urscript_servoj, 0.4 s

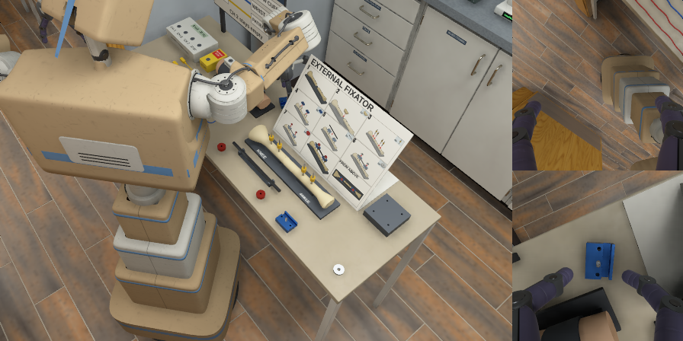R joints 97 33 -127 74 -61 7 -70, 462 -386 65, 5 -11 -99, -93 -38 0, 55, tips 0 -36 146, 0 36 146. L joints 146 41 -118 126 -75 39 -100, 299 282 326, 0 0 -100, 0 -100 0, 126, tips 0 75 146, 0 -74 147. Torso joints 588. Base. Camera -694 -471 1215, 57 10 -82, 17 -99 0
servoj([1.6858, 0.5823, -2.2151, 1.2892, -1.0656, 0.1247, -1.2183]) # right
rq_move(143) # right
set_thumb([0.000, -0.036, 0.146]) # right
set_index([0.000, 0.036, 0.146]) # right
servoj([2.5523, 0.7180, -2.0615, 2.2065, -1.3165, 0.6801, -1.7460]) # left
rq_move(0) # left
set_thumb([0.000, 0.075, 0.146]) # left
set_index([0.000, -0.074, 0.147]) # left
set_torso([0.588])
set_base([0.000, 0.000, 0.0000])

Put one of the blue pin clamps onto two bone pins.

servoj([1.6749, 0.5801, -2.2137, 1.2837, -1.0611, 0.1210, -1.2108]) # right
rq_move(142) # right
